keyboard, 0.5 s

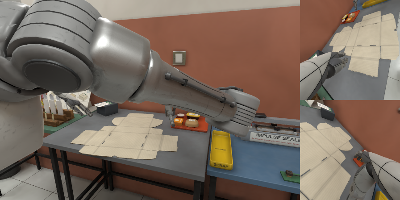R 89 357 831, 0 99 -13, 3 13 99, 104, tips 6 -37 116, 25 141 114, 7 141 114, -11 142 110. L -432 358 909, -20 97 -14, -80 -24 -55, 39, tips 30 -104 101, 28 -153 108, 5 -166 110, -19 -156 105. Base. Camera 1265, -1 28 96, 100 2 0

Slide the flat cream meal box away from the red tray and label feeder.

R> d3 f70 w15 thumb 0 8 7 index 0 -11 10 middle 0 -11 10 ring 0 -11 10 L> d2 f69 w14
